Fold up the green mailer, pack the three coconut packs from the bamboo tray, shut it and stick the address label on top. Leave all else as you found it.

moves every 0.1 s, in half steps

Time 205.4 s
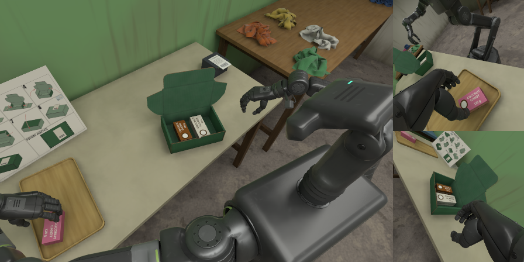C553 R579678412490599503404490526028t515525624i521568625m504569625r488569621l472572609e680635380 L407691298500600501403500475067t515494624i521413625m504413625r488413621l473410609e444635253

hold
hold
L499528504
L501558508
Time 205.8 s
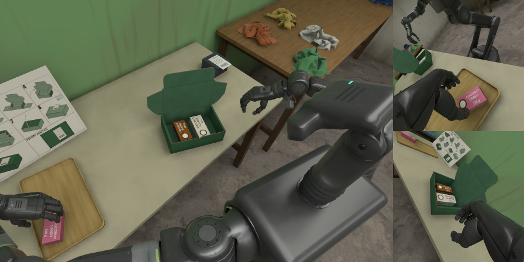C553 R579678412490599503404490526028t515525624i521568625m504569625r488569621l472572609e680635380 L407695299500600501403500475067t515494624i521413625m504413625r488413621l473410609e444636254

L501568508
L501560504
L502548502
L502536500
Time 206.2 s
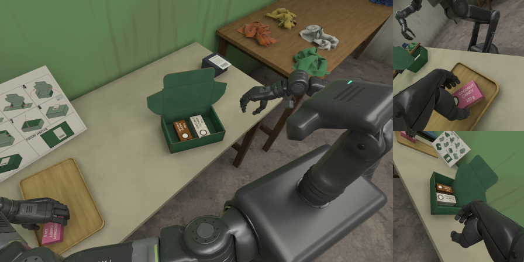C553 R579678412490599502404490526028t515525624i521568625m504569625r488569621l472572609e680635380 L407708300500600501403500475067t515494624i521413625m504413625r488413621l473410609e444641258

L502530500e498506512
L500524500
L500512500
hold
